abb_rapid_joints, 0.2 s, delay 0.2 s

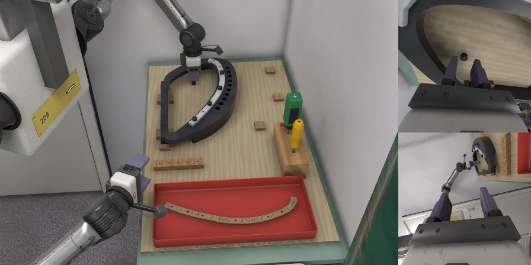R joints 15 44 -34 133 100 -43 43, 344 -69 244, 5 99 -14, -1 -14 -99, 60. L joints 41 100 -87 109 81 -45 35, 246 585 57, 0 0 -100, 38 -93 0, 30. Torso joints 360. Base. Camera 738 -718 1084, -25 68 -69, 95 33 -2
T_ROB_R: MoveAbsJ [14.7,44.0,-33.8,132.7,99.5,-42.7,42.6], vmax, fine, tool0;
T_ROB_R: g_MoveTo 59.7;
T_ROB_L: MoveAbsJ [40.9,99.9,-86.9,109.3,81.2,-44.6,35.3], vmax, fine, tool0;
T_ROB_L: g_MoveTo 29.7;
Set_torso [360.5];
Set_base [0.0,0.0,0.0];

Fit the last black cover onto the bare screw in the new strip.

T_ROB_R: MoveAbsJ [14.6,44.0,-33.8,132.7,99.6,-42.7,42.5], vmax, fine, tool0;
T_ROB_L: MoveAbsJ [40.5,99.0,-87.3,108.6,80.6,-43.9,35.9], vmax, fine, tool0;
Set_base [0.0,0.2,0.0];
